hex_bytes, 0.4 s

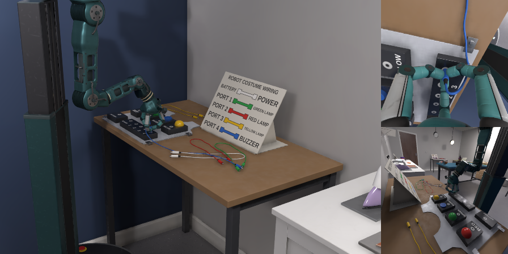R -179 786 2217, -2 100 2, -96 -1 -28, 7, tips 0 -10 133, 11 6 137, -11 6 137. Base. Camera 825, 0 33 94, 100 0 0

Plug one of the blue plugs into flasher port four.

8008007FC800800800DB080071987C9268A68C16DA8A68C1800800800
